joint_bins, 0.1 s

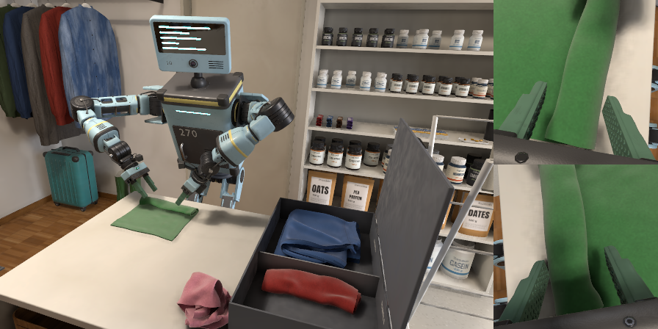R joints 116 47 -120 120 95 -27 153, 401 -86 873, 2 64 -76, 100 -3 1, 58. L joints 131 35 -137 118 112 -18 145, 409 78 875, -1 -58 -82, -100 2 0, 59. Torso joints 437. Base. Camera 1455 673 1467, -89 -28 -35, -31 95 4

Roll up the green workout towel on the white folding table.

127 128 132 123 136 124 120 126 124 133 135 124 133 121 119 130 128 128 128 128
